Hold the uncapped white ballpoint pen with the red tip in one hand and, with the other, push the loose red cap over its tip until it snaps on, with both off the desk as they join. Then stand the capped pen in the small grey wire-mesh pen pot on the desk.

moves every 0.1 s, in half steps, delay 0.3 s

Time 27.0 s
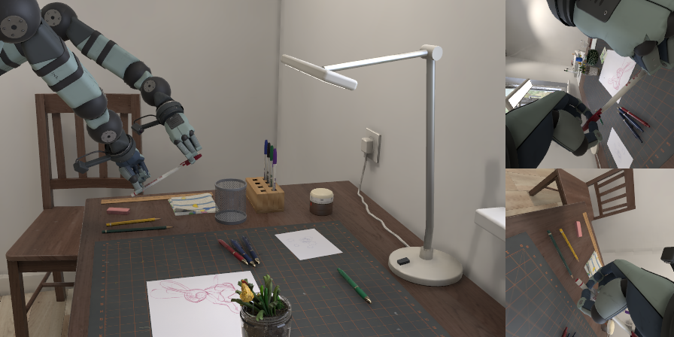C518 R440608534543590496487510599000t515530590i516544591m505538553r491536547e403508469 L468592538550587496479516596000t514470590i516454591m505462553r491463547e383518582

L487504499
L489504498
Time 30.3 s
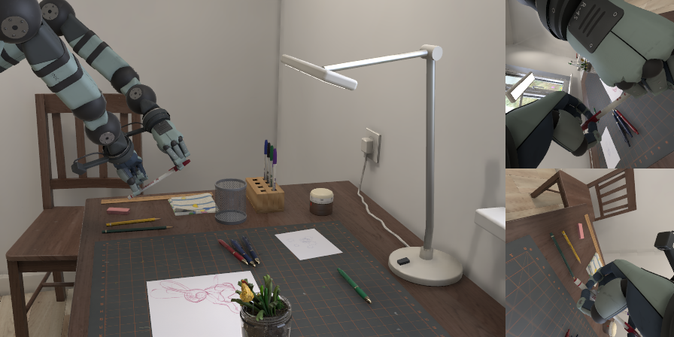C518 R439609534542590496486511598000t516530590i516543591m505538553r491536547e403508470 L462595537547588496468522592000t513470590i516454591m505462553r491463547e381515584

Ri500501499 L502494502
Rt500497500i500503500 Lt505484492i504515489
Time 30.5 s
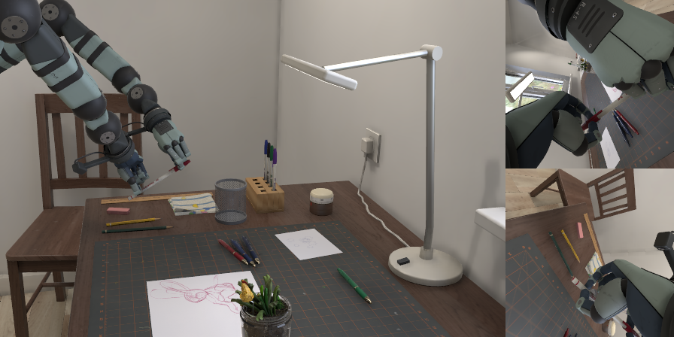C518 R440608534543590496487510599000t516529591i517545592m505538553r491536547e403508469 L462595537547588495468521592000t514471590i516454591m505462553r491463547e381515584

R494494499t499493500i499509500m500499503r500499502
R490488500t498489501i498512501m500500505r500498505
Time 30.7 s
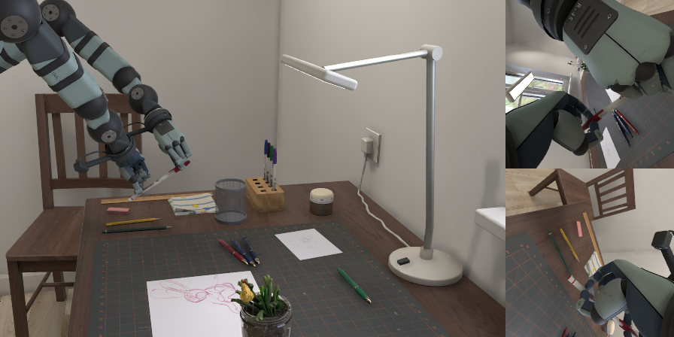C518 R440608534543590496487510599001t515528590i516544591m505538553r491536547e403508469 L462595537547588496468522592000t515471590i516454591m505462553r491463547e381515584

R482476500t498486500i498513500m500500505r500498506 Lt504485493
R478468501t498488500m500500505r500498506 L500498502
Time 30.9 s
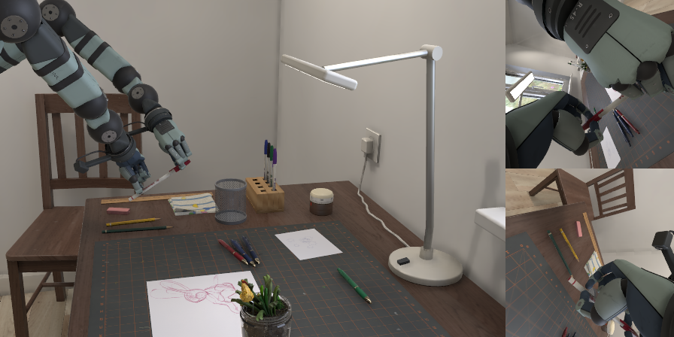C518 R440608534543590496487510599003t515526590i516546591m505538553r491536547e403508469 L462595538547588496468522592000t516471590i516454591m505462553r491463547e381515584

R482470500t499495499i499505500m500499504r500499504 L511490514505498493500
R485480499t501503500m500499504 L523482530510496488500
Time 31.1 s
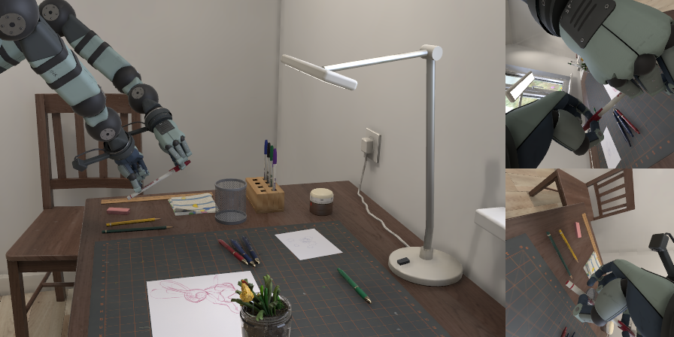C518 R439606534543590496487510599014t514519591i515554591m505537556r491535550e402507469 L463595538547588496468522592000t517471590i516454591m505462553r491463547e381515584

R485484499t501506500 L539472549514496479500t499485492
R483482497t501506500r500500501 L552464563517494474500
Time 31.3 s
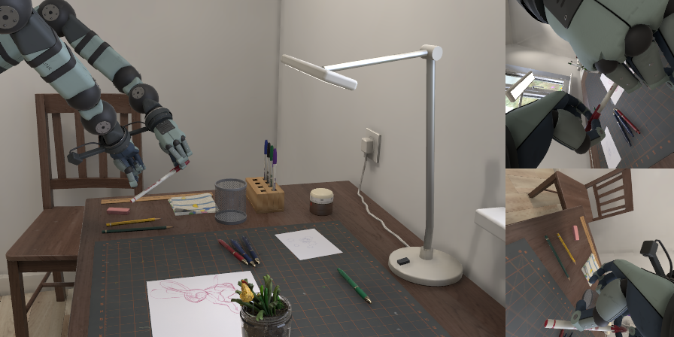C518 R437602534543590497487510599024t513512591i514560591m505537559r491534553e400505468 L463595538547588496468522592000t520471590i516455591m505462553r491463547e381515584

R480482494 L557460570521492471500
R478482492 L557460570520494469500
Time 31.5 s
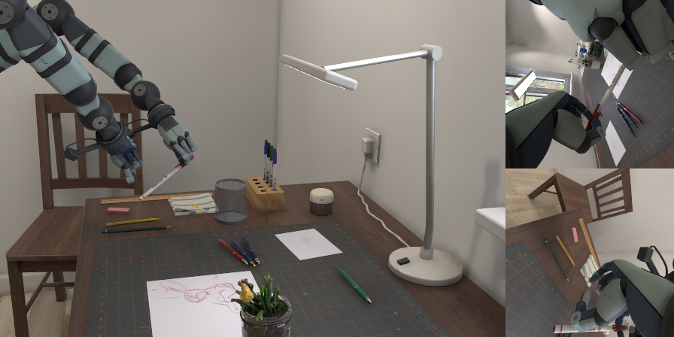C518 R435601534543590497487510599023t513513591i514561591m505536561r491534555e399503468 L467592542553585500468519593000t520471590i516455591m505462553r491463547e381515584

R475486489 L557460570520494469500
R477488486 L555462570521492471500
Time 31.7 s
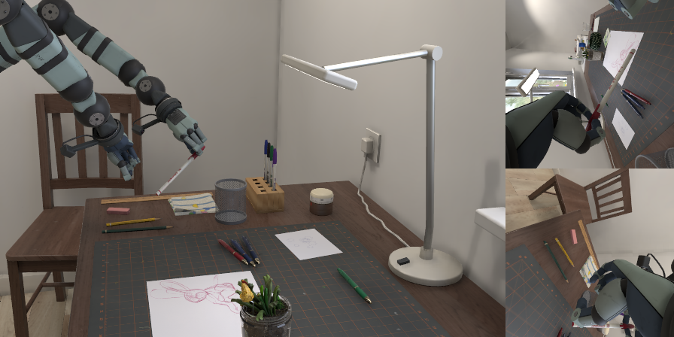C518 R434599534543590497487510599019t514517591i514561591m505536562r491534555e397502467 L473588549561579507468517593000t520471590i516455591m505462553r491463547e381515585

R477490486 L557462570522492469500
R477492486 L555466566520494469500
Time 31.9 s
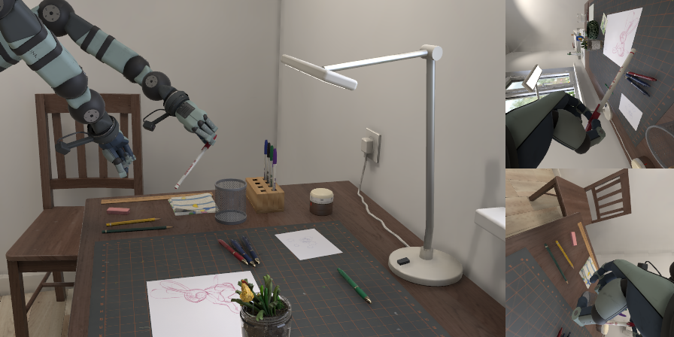C518 R431597533543590497487510599018t514518591i514561591m505536562r491534555e395500466 L480584557570570514467514594000t520471590i516455591m505462553r491463547e381515585

R479494488 L546480556517494474500t498485492
R483494489 L533494542514496479500
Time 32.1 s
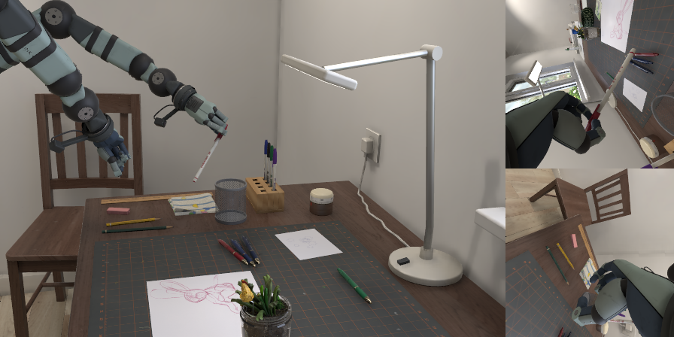C518 R429596532543590497487510599018t514518591i514561591m505536562r491534555e394498465 L487579565576561521466510593000t520471590i516455591m505462553r491463547e382517585

R486496491 L517510525511496485500
R491496494 L506518511506498491500
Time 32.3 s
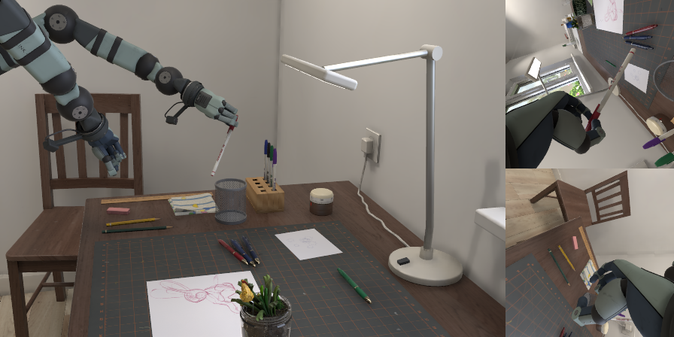C518 R427595530543590497487510599018t514518591i514561591m505536562r491534555e392497463 L493576572582551527465507593000t520471590i516455591m505462553r491463547e383519586

R493498495 L500516502503498495500
L498508500
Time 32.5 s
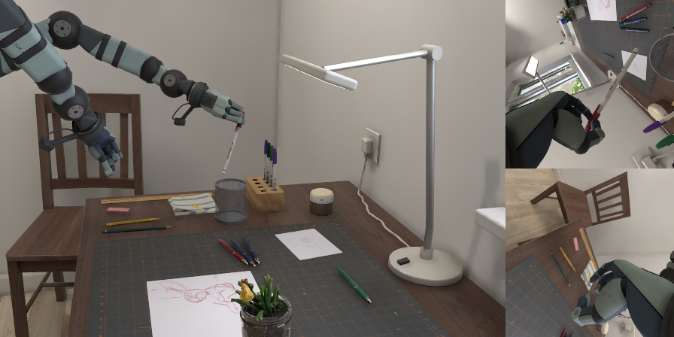C518 R425595529543590497487510599018t514518591i514561591m505536562r491534555e391496462 L497576576585543530464506593000t518471591i516455591m505462553r491463547e385523587

hold
hold
